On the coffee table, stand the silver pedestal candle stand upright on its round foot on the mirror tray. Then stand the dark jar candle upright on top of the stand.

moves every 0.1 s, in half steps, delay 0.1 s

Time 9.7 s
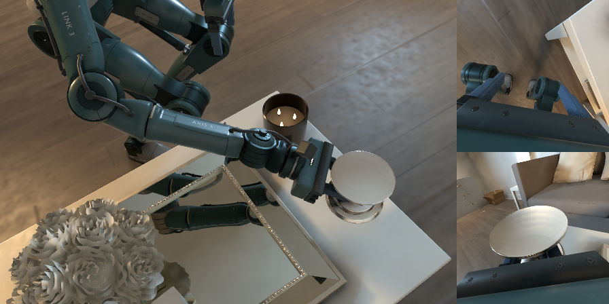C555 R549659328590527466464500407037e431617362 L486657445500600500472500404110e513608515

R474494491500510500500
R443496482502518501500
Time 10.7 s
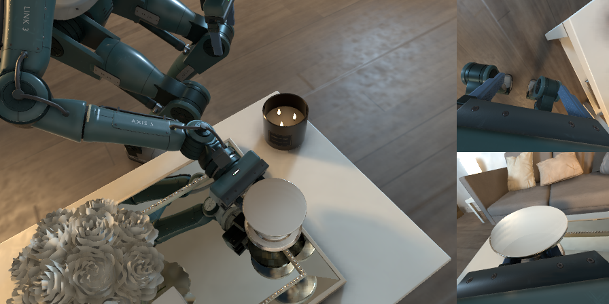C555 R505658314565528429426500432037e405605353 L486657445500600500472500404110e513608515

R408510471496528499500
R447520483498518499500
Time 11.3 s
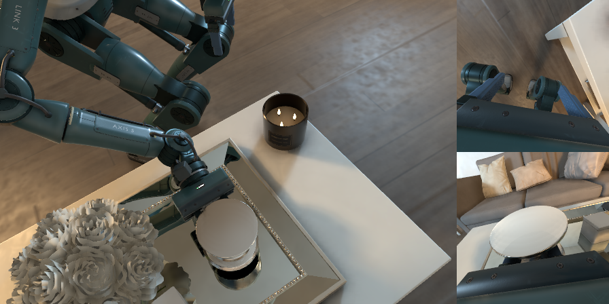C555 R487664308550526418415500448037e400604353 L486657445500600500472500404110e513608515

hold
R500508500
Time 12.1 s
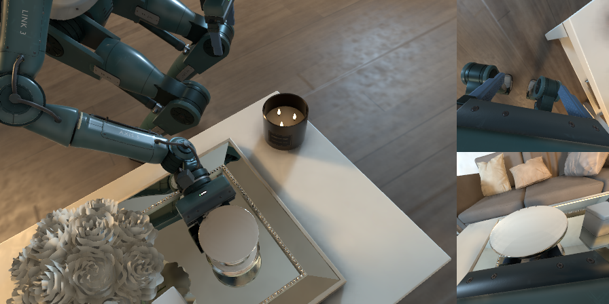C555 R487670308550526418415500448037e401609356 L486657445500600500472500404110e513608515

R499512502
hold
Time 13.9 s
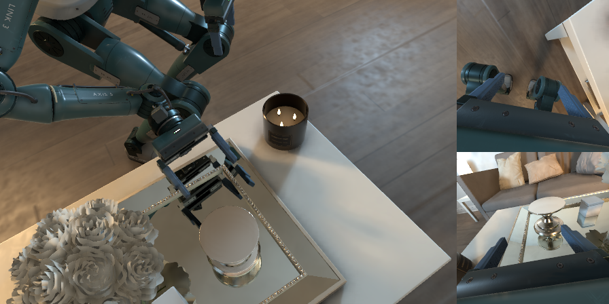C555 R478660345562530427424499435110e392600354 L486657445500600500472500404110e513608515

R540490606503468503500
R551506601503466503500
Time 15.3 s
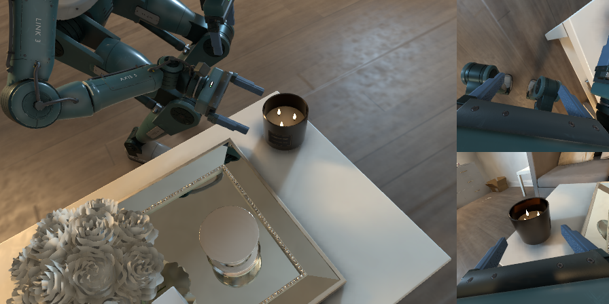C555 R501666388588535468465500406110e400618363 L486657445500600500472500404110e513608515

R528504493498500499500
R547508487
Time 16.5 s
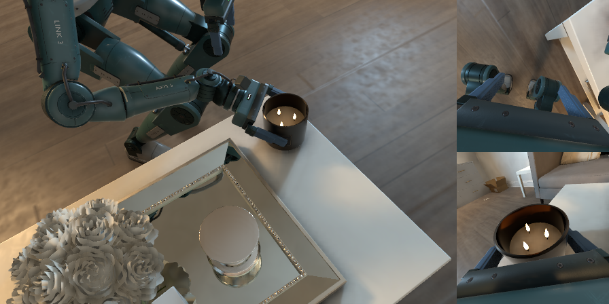C555 R522672382588535467465500406110e413624367 L486657445500600500472500404110e513608515

R500500500498500499460
R500500500498500499460
R500500500500500500460
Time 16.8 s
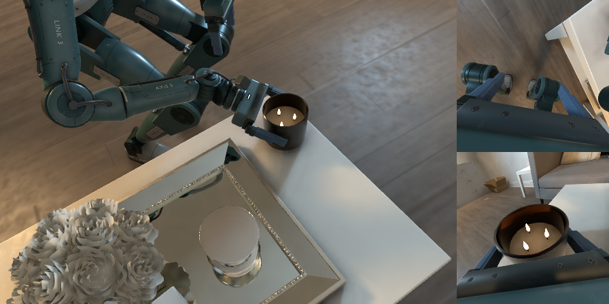C555 R522672382588534467465499406108e413624367 L486657445500600500472500404110e513608515

R499500502502500501460
R499500502500500500490
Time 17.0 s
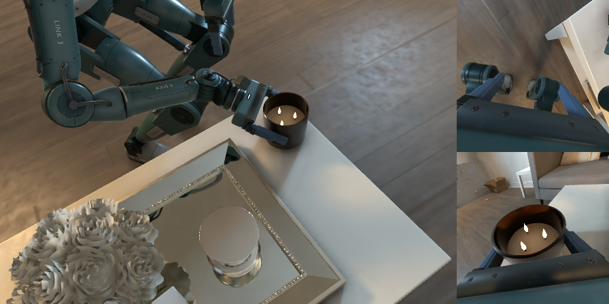C555 R522672381588534467465499406099e413625367 L486657445500600500472500404110e513608515

R500500500501500498490
R500492500501500498490
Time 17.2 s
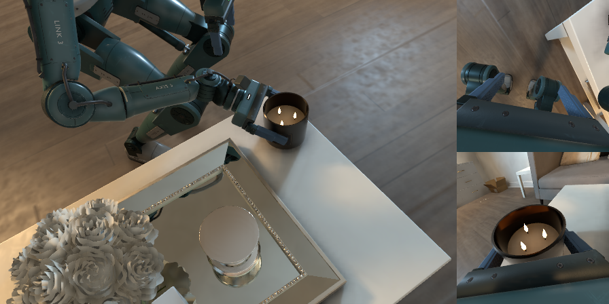C555 R522672381588534467465499406099e413625367 L486657445500600500472500404110e513608515

R499478502
R500454500
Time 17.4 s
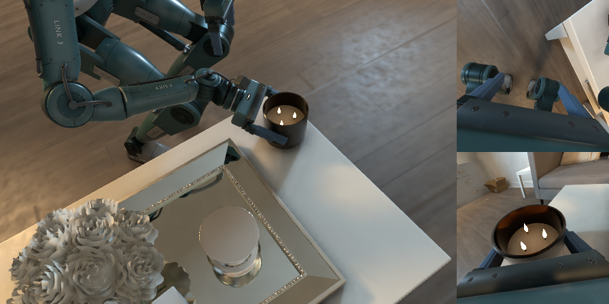C555 R522672382588534467465500406099e413624367 L486657445500600500472500404110e513608515

R503430499500500500500
R497418490
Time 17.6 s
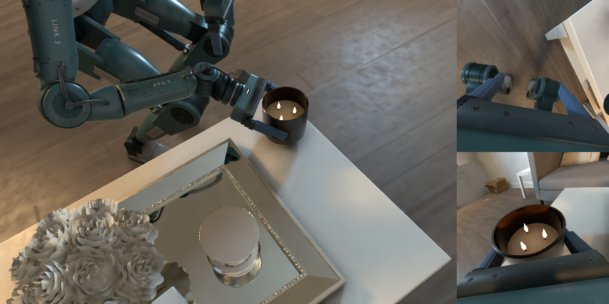C555 R522666382588535467465500406099e412623366 L486657445500600500472500404110e513608515

R489418477
R480432456500508500500
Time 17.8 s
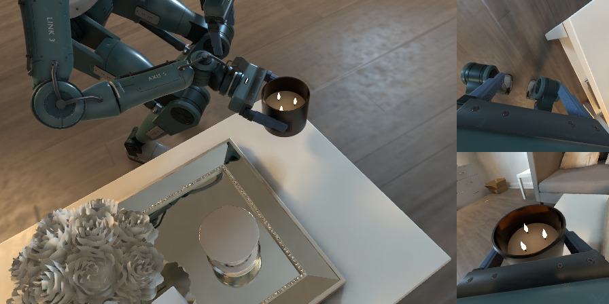C555 R521657380588535467465500406099e412619362 L486657445500600500472500404110e513608515

R472446435500522500500
R463460421500530500500
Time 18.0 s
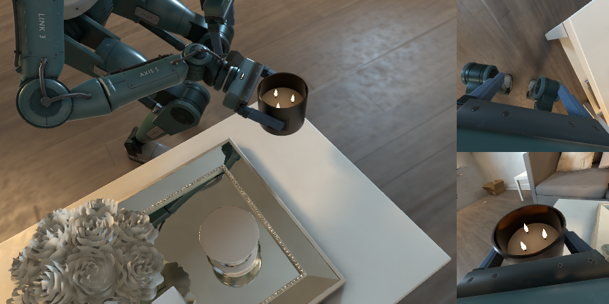C555 R518650375586536463461500408099e410614358 L486657445500600500472500404110e513608515

R456470410500532500500
R455476407502532501500
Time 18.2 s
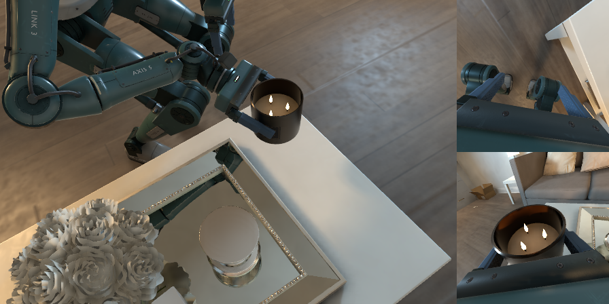C555 R515647368582536456453500412099e408610355 L486657445500600500472500404110e513608515

R454476403499532502500
R454476405499530502500
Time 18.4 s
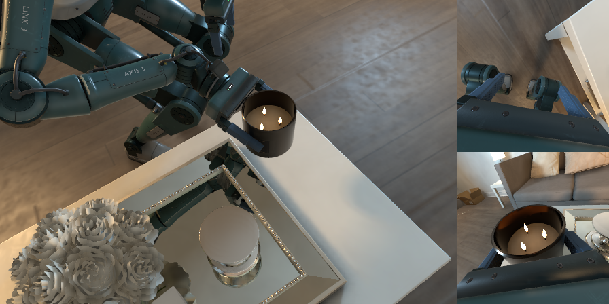C555 R509644355575537444440500420099e405605353 L486657445500600500472500404110e513608515

R452478404498530499500
R453478407498530499500
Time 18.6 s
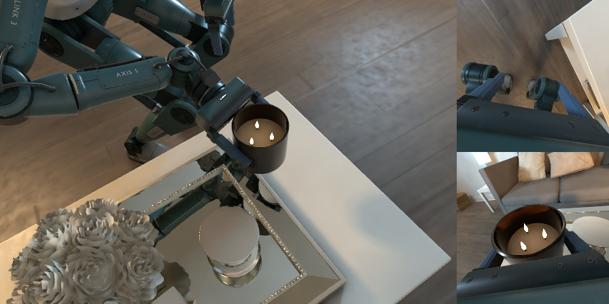C555 R504642345568537437432500427099e403600350 L486657445500600500472500404110e513608515

R451476406498530499500
R451476406498530499500
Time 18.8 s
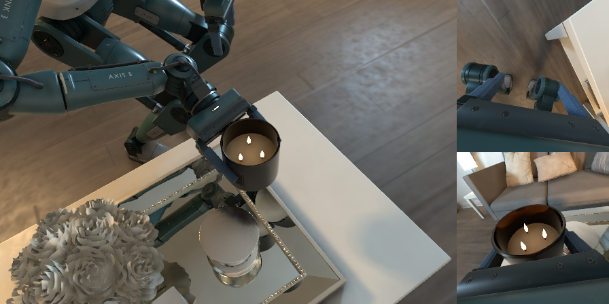C555 R499640335560537429424500435099e401594348 L486657445500600500472500404110e513608515

R451476406496530499500
R455482414497528497500
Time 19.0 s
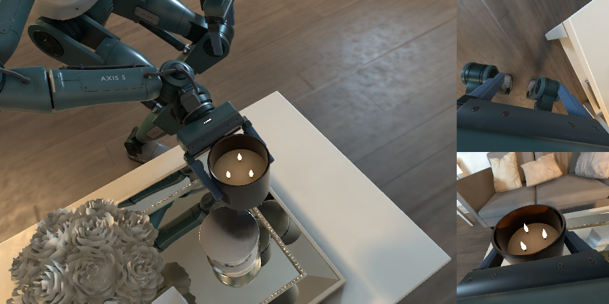C555 R494638324552536423417500444099e400589347 L486657445500600500472500404110e513608515

R458490421497526497500
R469504444498518499500
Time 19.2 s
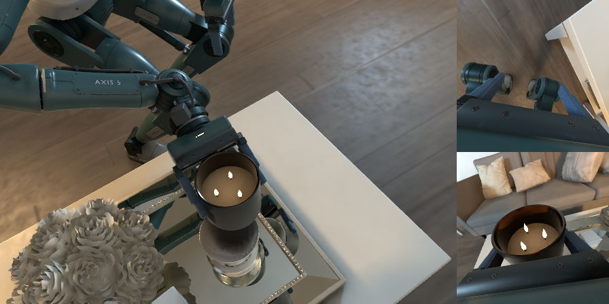C555 R489636314544535417412500453099e399584346 L486657445500600500472500404110e513608515

R485518476498508499500
R495520496
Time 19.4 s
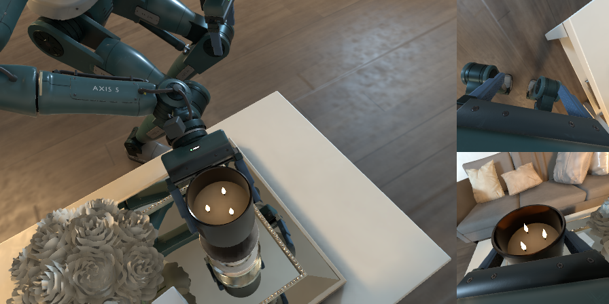C555 R486637309539534415409500458099e399583346 L486657445500600500472500404110e513608515

R499510502
hold
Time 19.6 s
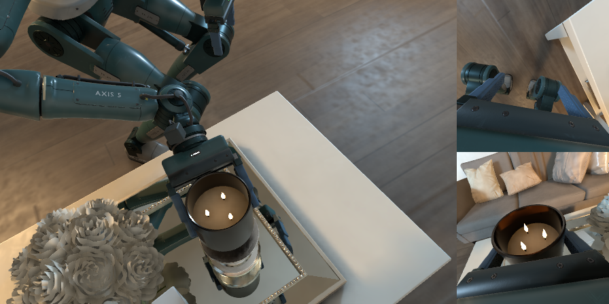C555 R486640309539534415409500459099e399585346 L486657445500600500472500404110e513608515

hold
R500496500
R501502498
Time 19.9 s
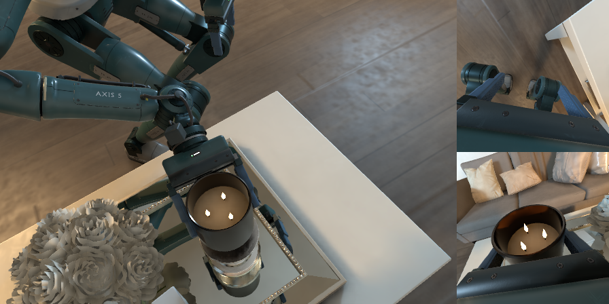C555 R486640309539534415409500458099e399586346 L486657445500600500472500404110e513608515

R501514498
R503526497
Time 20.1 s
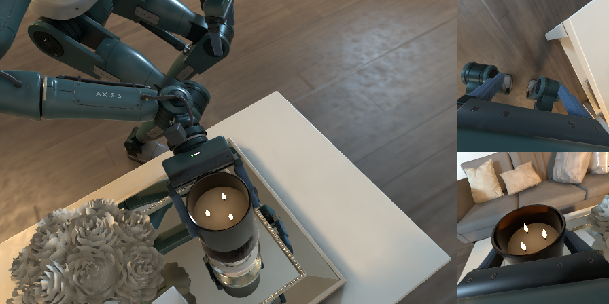C555 R486640309539534415409500458099e399586346 L486657445500600500472500404110e513608515

R504530495
R503526497
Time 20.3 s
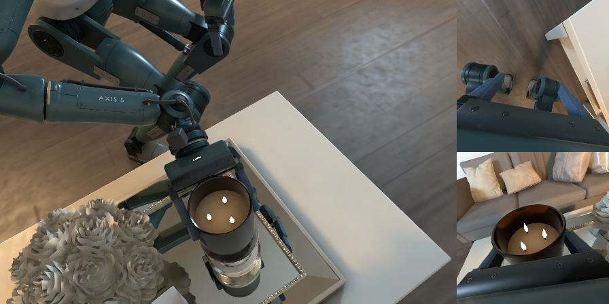C555 R486643308539534415409500458099e400589347 L486657445500600500472500404110e513608515

R500516500
R500508500
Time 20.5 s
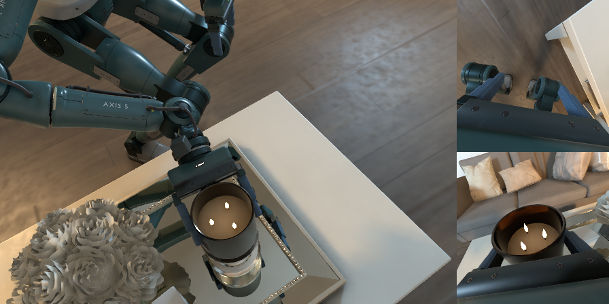C555 R487647308539534415409500458099e400592348 L486657445500600500472500404110e513608515

R500506500
hold
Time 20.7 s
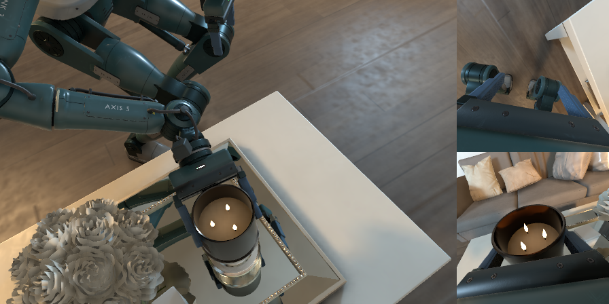C555 R487648307539534414409500458099e400593348 L486657445500600500472500404110e513608515

R499506502
hold
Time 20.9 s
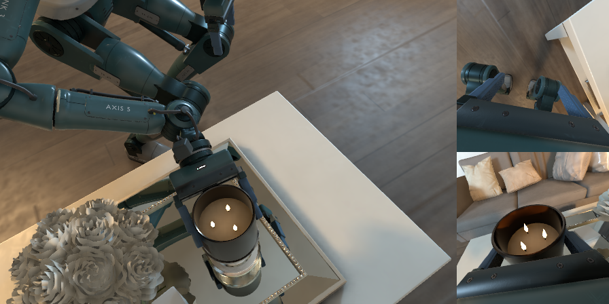C555 R487648307539533414409500458099e400594348 L486657445500600500472500404110e513608515

hold
R500498500500500500500
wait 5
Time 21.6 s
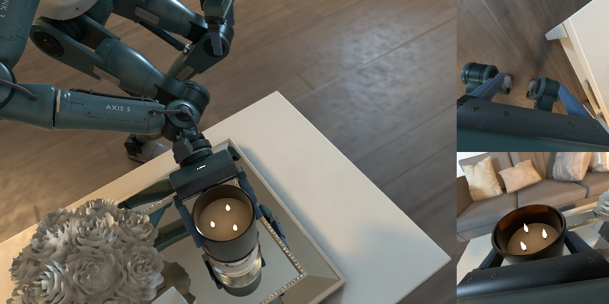C555 R487648307539533414409500458099e400594348 L486657445500600500472500404110e513608515

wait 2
R500500500500500500511
R500504500
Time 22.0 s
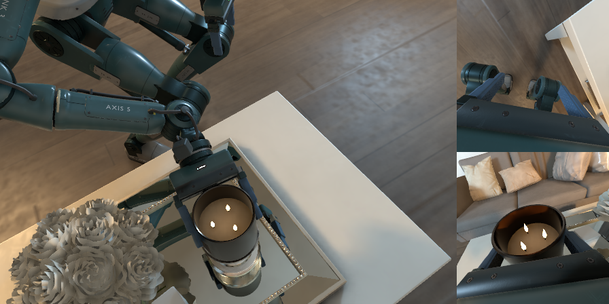C555 R487648307539533414409500458100e400594348 L486657445500600500472500404110e513608515

R499510502503500499500
hold
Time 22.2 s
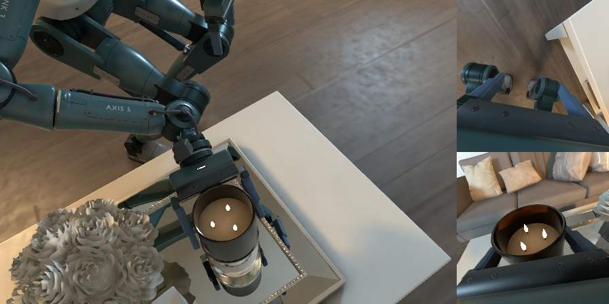C555 R487648307539533414409500459110e400594348 L486657445500600500472500404110e513608515

hold
hold
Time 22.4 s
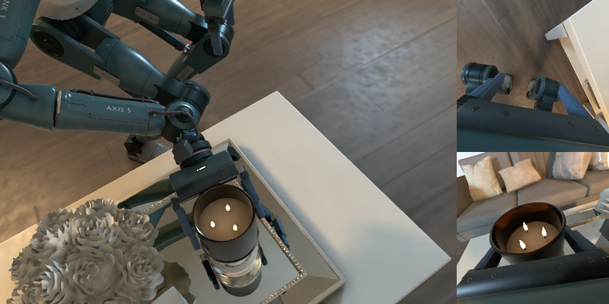C555 R487649307539534414409500458110e400594349 L486657445500600500472500404110e513608515

R499500504
R493496512
R489490524
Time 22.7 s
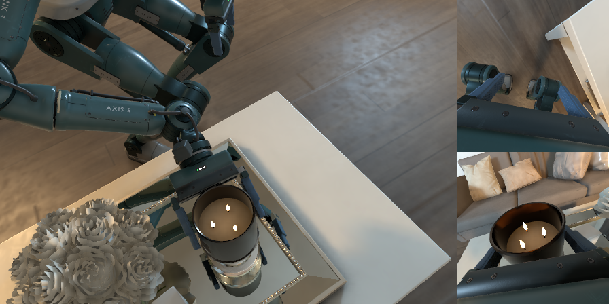C555 R487649308539534415409501458110e400594349 L486657445500600500472500404110e513608515

R483484534
R477480545
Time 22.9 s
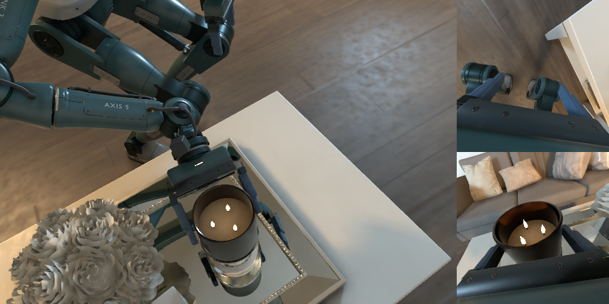C555 R486648310539534415409501458110e399593348 L486657445500600500472500404110e513608515

R473476558
R471472564
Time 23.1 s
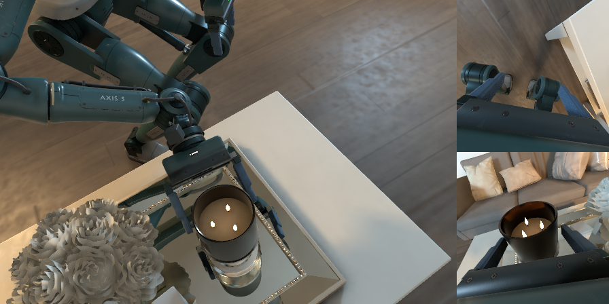C555 R483646315539534415409501458110e398590348 L486657445500600500472500404110e513608515

R470472566
R472476560
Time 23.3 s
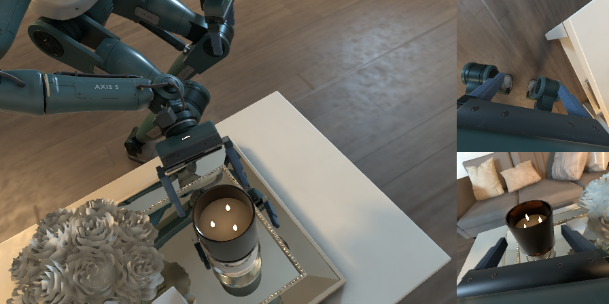C555 R480643323540534415409501458110e397587347 L486657445500600500472500404110e513608515

R480482544
R485488529
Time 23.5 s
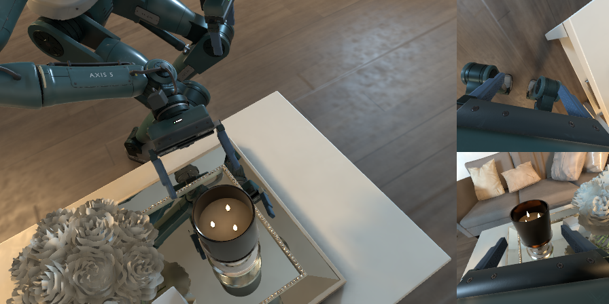C555 R477640329540534415409501458110e397585347 L486657445500600500472500404110e513608515

R493494512
hold
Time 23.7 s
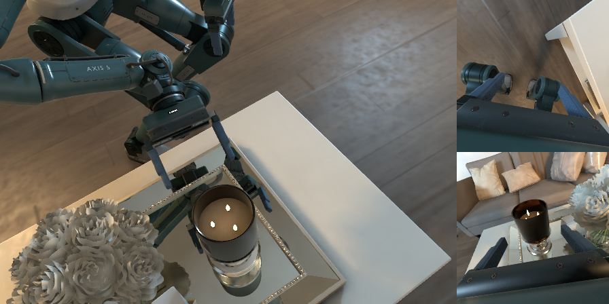C555 R475639333539534415409501458110e397585347 L486657445500600500472500404110e513608515

hold
hold
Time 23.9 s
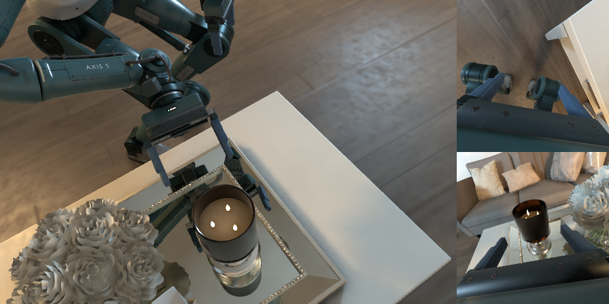C555 R475639333539534415409501458110e397584347 L486657445500600500472500404110e513608515

hold
hold
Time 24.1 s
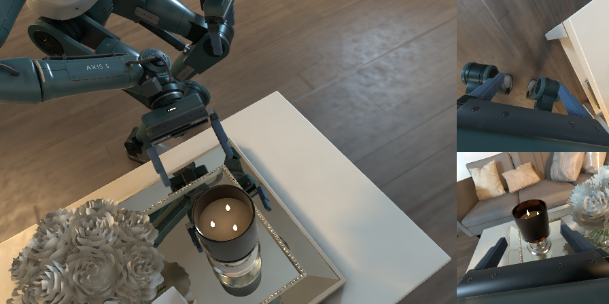C555 R475639333539534415409501458110e397585347 L486657445500600500472500404110e513608515

hold
hold
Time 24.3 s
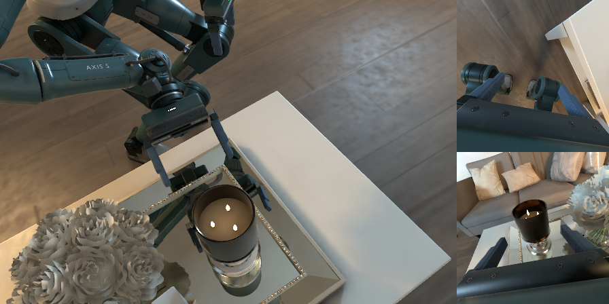C555 R475639333539534415409501458110e397585347 L486657445500600500472500404110e513608515

hold
hold
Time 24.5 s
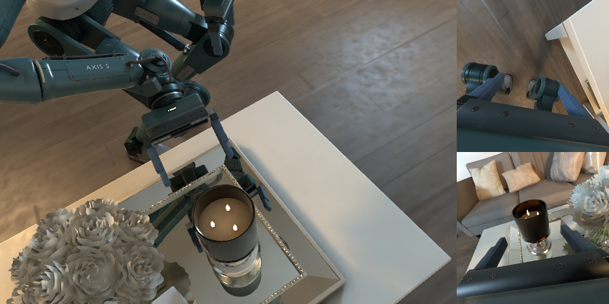C555 R475639333539534415409501458110e397585347 L486657445500600500472500404110e513608515

done
